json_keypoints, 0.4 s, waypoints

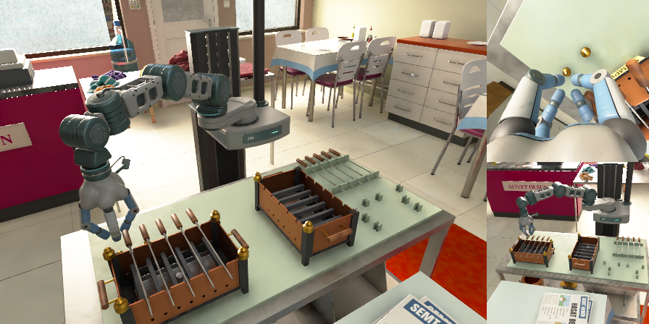R 467 -567 107, 0 0 -100, 100 0 0, 23, tips 0 -21 157, 21 0 157, 0 21 158, -21 0 157. Base. Camera 1155 -561 623, -78 40 -49, 48 88 -3
{"arm": {"points": [466.9, -567.5, 227.1, 445.4, -567.2, 107.1, 488.5, -567.0, 107.2], "thumb": [0.0, -20.9, 157.3], "index": [21.2, 0.0, 157.2], "middle": [0.0, 21.1, 157.6], "ring": [-21.2, 0.0, 157.5]}, "base": [0.0, 0.0, 0.000]}

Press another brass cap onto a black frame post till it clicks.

{"arm": {"points": [466.0, -570.5, 157.9, 444.5, -570.2, 37.9, 487.5, -570.0, 37.9], "thumb": [0.0, -20.3, 157.2], "index": [20.9, 0.0, 157.4], "middle": [0.0, 21.0, 157.6], "ring": [-21.5, 0.0, 157.6]}}
